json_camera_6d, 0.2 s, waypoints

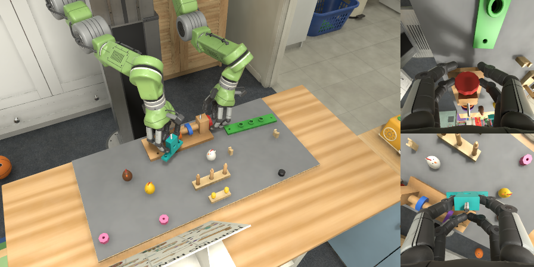R -104 26 973, 13 73 67, -53 63 -57, 30, tips 18 -23 147, 18 23 147, -18 6 142, -18 -7 142. L 47 -46 1131, -29 76 58, 40 65 -65, 36, tips 18 26 147, 18 -26 146, -18 -30 147, -18 30 147. Base. Camera 869, 2 -66 -75
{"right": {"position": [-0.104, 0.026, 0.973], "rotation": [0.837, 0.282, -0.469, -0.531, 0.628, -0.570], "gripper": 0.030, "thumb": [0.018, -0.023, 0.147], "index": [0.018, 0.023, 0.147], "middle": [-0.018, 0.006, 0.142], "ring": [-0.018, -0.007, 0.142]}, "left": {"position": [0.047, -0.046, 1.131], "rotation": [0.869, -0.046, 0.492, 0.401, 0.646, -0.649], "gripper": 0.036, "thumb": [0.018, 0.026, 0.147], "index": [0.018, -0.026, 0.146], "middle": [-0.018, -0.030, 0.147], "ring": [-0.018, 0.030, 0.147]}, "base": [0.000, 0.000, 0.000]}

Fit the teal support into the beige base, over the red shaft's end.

{"right": {"position": [-0.135, 0.018, 0.976], "rotation": [0.944, 0.109, -0.313, -0.293, 0.712, -0.637], "gripper": 0.015, "thumb": [0.018, -0.011, 0.143], "index": [0.018, 0.005, 0.140], "middle": [-0.018, 0.007, 0.142], "ring": [-0.018, -0.008, 0.142]}, "left": {"position": [0.047, -0.045, 1.131], "rotation": [0.870, -0.046, 0.491, 0.401, 0.647, -0.649], "gripper": 0.036, "thumb": [0.018, 0.026, 0.147], "index": [0.018, -0.026, 0.147], "middle": [-0.018, 0.010, 0.130], "ring": [-0.018, -0.010, 0.130]}, "base": [0.000, 0.000, 0.000]}
